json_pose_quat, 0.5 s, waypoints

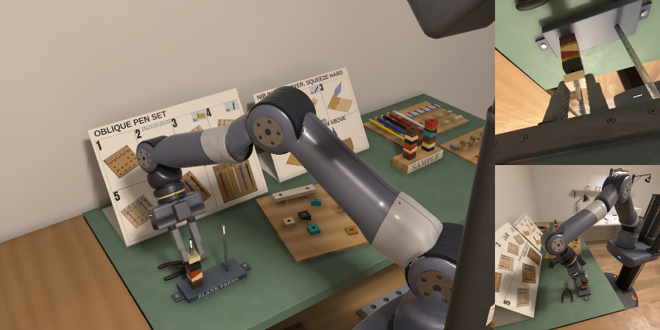R 518 217 107, -53 6 -85, -12 -99 1, 25. Base. Camera -283 668 876, 68 -52 -52, -63 -78 -4
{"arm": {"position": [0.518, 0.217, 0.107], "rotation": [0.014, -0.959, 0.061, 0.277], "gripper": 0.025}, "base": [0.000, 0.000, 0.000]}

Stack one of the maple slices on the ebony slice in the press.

{"arm": {"position": [0.518, 0.217, 0.097], "rotation": [0.015, -0.959, 0.061, 0.275], "gripper": 0.000}}
